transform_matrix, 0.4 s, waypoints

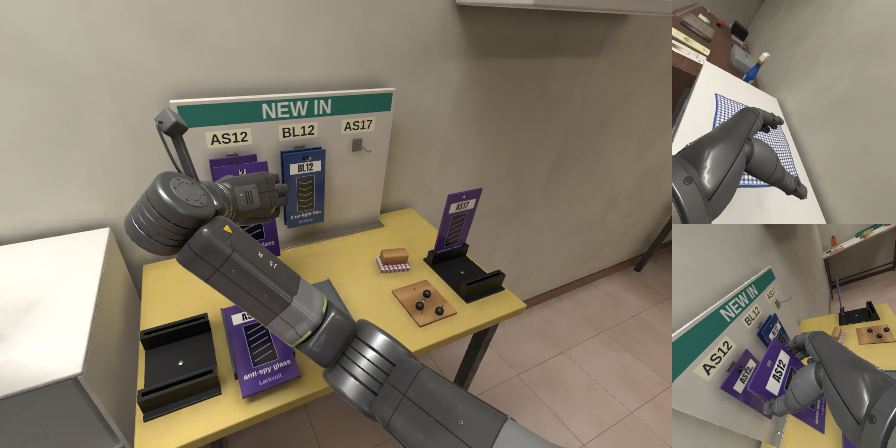R 653 -107 227, 88 -1 -47, 0 -100 1, 85, tips 15 -3 124, 21 96 125, 4 97 125, -12 97 121, -28 93 108. L 594 320 220, 98 -1 -18, -1 -100 1, 96, tips 15 12 123, 21 -105 124, 4 -106 126, -13 -107 122, -28 -105 102. Base. Head -24 29. Camera 125 -35 501, 75 -36 -56, -40 -91 4
right matrix: 0.466 -0.003 0.885 0.653 0.005 -1.000 -0.006 -0.107 0.885 0.008 -0.466 0.227; gripper: 0.085; thumb: 0.015 -0.003 0.124; index: 0.021 0.096 0.125; middle: 0.004 0.097 0.125; ring: -0.012 0.097 0.121; little: -0.028 0.093 0.108
left matrix: 0.179 -0.006 0.984 0.594 0.012 -1.000 -0.008 0.320 0.984 0.014 -0.178 0.220; gripper: 0.096; thumb: 0.015 0.012 0.123; index: 0.021 -0.105 0.124; middle: 0.004 -0.106 0.126; ring: -0.013 -0.107 0.122; little: -0.028 -0.105 0.102
base: 0.000 0.000 0.000
head: -0.419 0.501

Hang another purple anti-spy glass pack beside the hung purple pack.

right matrix: 0.471 0.008 0.882 0.669 0.006 -1.000 0.006 -0.105 0.882 0.002 -0.471 0.226; gripper: 0.070; thumb: 0.015 0.021 0.125; index: 0.021 0.085 0.127; middle: 0.004 0.092 0.125; ring: -0.013 0.094 0.122
left matrix: 0.179 -0.007 0.984 0.594 0.010 -1.000 -0.009 0.320 0.984 0.011 -0.179 0.220; index: 0.021 -0.106 0.124
